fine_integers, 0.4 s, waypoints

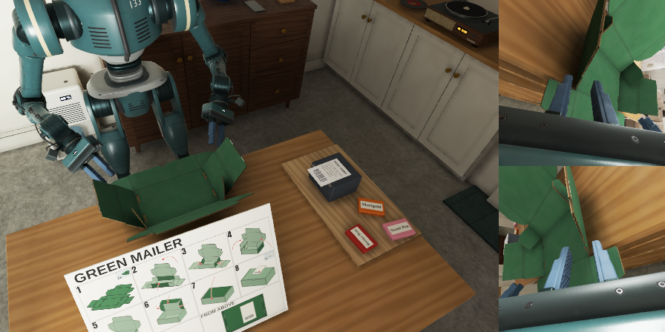R 422 -179 899, 73 43 -53, -1 -77 -63, 30. L 418 179 898, 74 -43 -52, 2 -75 66, 28. Base. Camera 1191 -119 1688, -59 33 -74, 45 89 4
42194,-17857,89942,-22854,3668,-9884,3029,41823,17931,89788,22582,4027,9904,2781,0,0,0

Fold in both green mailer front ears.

36023,-17444,87524,-18845,6926,-10100,2729,35455,18248,86554,17470,7699,10326,2727,17,-1,-1
